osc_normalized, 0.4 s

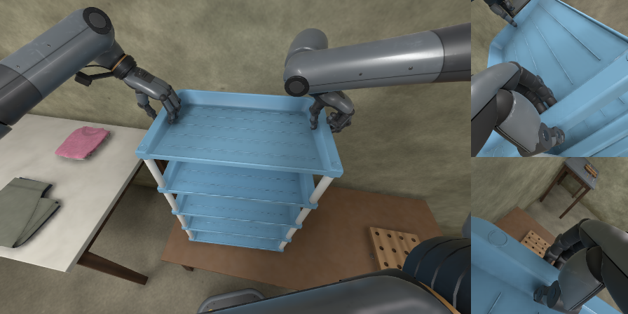R 481 -329 1233, 2 -1 -100, -28 -96 0, 29, tips 16 21 123, 25 67 125, 6 67 124, -14 43 56. L 598 119 1234, 2 -1 -100, 28 96 -1, 30, tips 16 -23 123, 26 -70 124, 6 -70 125, -15 -70 122. Base. Head -10 50. Camera 124 -13 1580, 63 -11 -77, -17 -98 0

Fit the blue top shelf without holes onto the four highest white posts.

[0.007, 0.005, 0.012, 0.000, 0.000, 0.000, 0.29, -0.031, -0.283, 0.108, 0.013, 0.153, 0.051, 0.000, 0.147, 0.058, 0.000, 0.000, 0.000, -0.001, 0.001, 0.006, 0.000, 0.000, 0.000, 0.29, -0.030, 0.266, 0.109, 0.013, -0.158, 0.053, 0.000, -0.106, 0.034, -0.007, -0.061, 0.012, 0.000, 0.000, -0.001, 0.000, 0.000]
